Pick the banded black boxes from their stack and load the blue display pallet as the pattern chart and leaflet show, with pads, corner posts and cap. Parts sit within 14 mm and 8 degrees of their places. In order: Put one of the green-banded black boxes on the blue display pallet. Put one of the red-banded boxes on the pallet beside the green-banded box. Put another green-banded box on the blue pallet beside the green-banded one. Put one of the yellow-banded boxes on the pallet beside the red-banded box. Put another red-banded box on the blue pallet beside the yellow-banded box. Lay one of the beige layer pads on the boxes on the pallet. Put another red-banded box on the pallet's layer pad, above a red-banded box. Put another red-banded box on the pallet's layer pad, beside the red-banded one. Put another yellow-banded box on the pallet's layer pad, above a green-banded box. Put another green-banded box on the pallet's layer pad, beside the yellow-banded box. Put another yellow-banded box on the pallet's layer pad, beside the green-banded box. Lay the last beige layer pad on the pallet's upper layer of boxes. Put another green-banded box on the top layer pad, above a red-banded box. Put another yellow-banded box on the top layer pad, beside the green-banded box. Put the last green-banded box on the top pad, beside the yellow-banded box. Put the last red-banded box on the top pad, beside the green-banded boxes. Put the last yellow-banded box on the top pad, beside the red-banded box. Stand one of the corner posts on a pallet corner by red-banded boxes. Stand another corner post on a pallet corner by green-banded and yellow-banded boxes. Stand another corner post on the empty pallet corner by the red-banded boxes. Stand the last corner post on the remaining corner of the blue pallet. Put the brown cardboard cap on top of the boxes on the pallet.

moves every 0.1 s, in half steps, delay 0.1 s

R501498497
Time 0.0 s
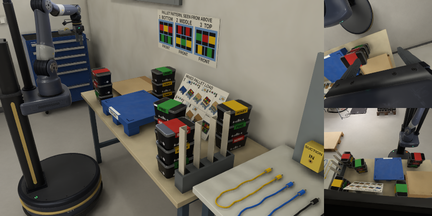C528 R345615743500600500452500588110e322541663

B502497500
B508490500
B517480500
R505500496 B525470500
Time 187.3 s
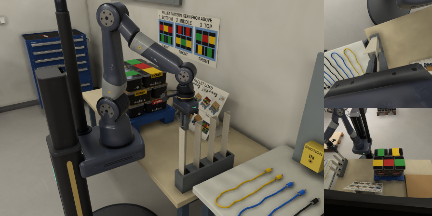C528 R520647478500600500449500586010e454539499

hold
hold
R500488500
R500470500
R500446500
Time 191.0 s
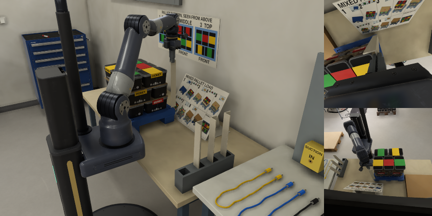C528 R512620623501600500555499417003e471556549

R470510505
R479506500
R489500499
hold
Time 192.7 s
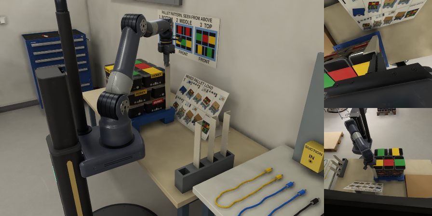C528 R505626625501600500555499416003e468555549

R501520497
R501526497
R499526496
R499518496
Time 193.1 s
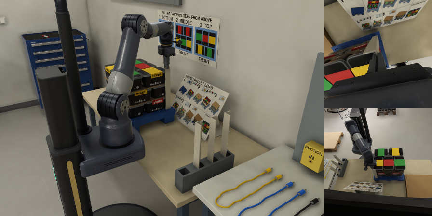C528 R505631625501600500555499416003e468556550

R499508498
R499502498
hold
hold
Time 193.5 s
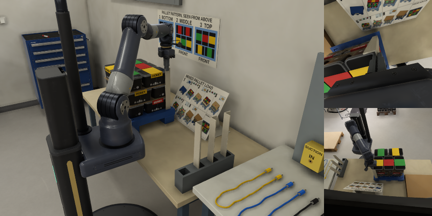C528 R505633625501600500555499416003e468556550

hold
R501498496501500502511
hold
R499498498500500500500
R499498498
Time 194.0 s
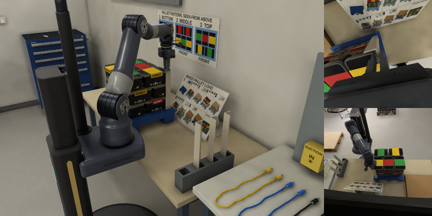C528 R505633625500600500555500416012e469556550

hold
R501494496
R499484496500500500510
R499470498
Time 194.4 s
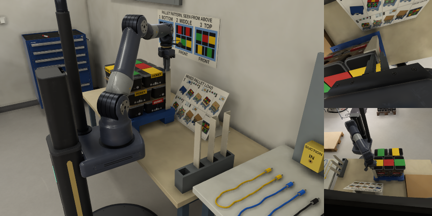C528 R505633625500600500555499416014e468556550

R499458496
R500448494500502500500
R507452477500514500500
R519466448500536500500
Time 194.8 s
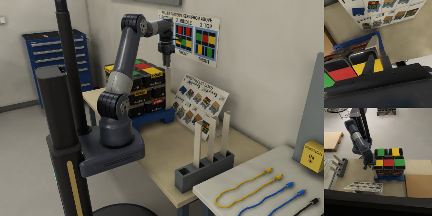C528 R505625624500600499554499416024e468555549

R529484420500556500500
R535500405500566500500
R538512400500570500500
R538514400500570500500
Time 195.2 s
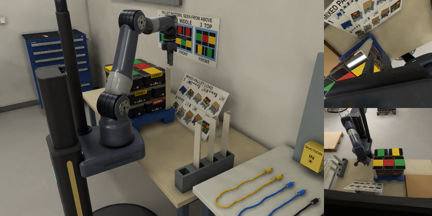C528 R510620612500600500527500404024e467549538

R537514398500572500500
R536514401500570500500
R537516398500570500500
R538514400499570498500
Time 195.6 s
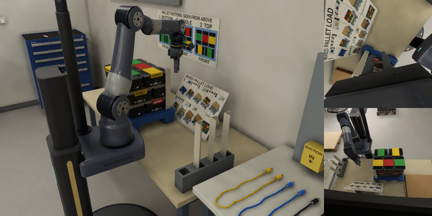C528 R519624588500600500468500405024e466544526

R538514400497572499500
R537514403498570501500
R538516400500570500500
R538516400500570500500
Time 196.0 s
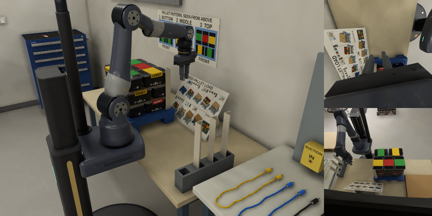C528 R527628567500600500424500435024e464542517

R538514400498572501500
R536514401498570501500
R537516403497568499500
R538516400499570498500
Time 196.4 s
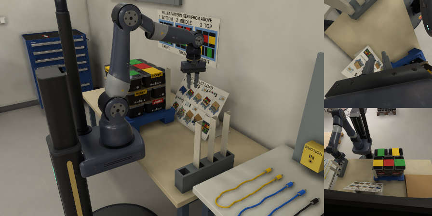C528 R536631546499600500401499484024e465541512

R539516402500570500500
R538516400498572501500
R538516400497572499500
R537514403499570498500
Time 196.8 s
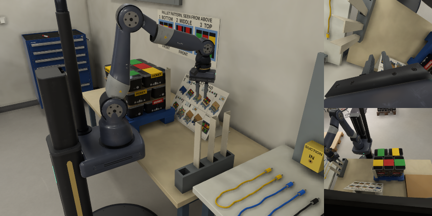C528 R544635524499600500407499536024e469542508

R535514410500564500500
R531512423498554501500
R523510438498544501500
R517506453499534498500
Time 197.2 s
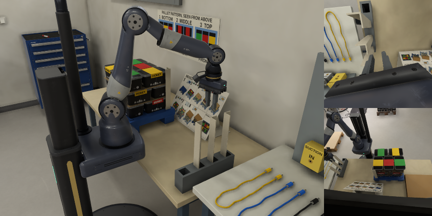C528 R551638505499600500434499575024e475544503

R510504472499520498500
hold
hold
hold
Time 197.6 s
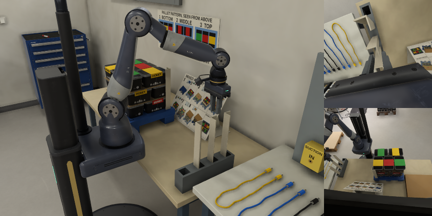C528 R554639498500600500448500586024e477545501

hold
hold
R499500503
hold
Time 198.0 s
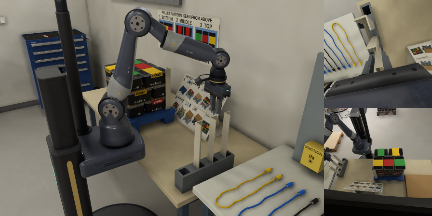C528 R554639498500600500448500585024e477545501

hold
hold
R498514501
R497528499
R497534499
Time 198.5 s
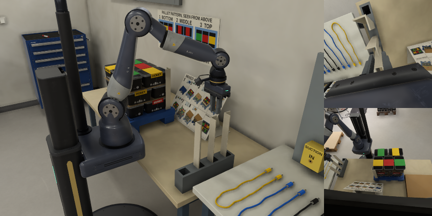C528 R554640499500600500448500585024e478545501

R497530499
R500518500
R500510500500502500476
hold
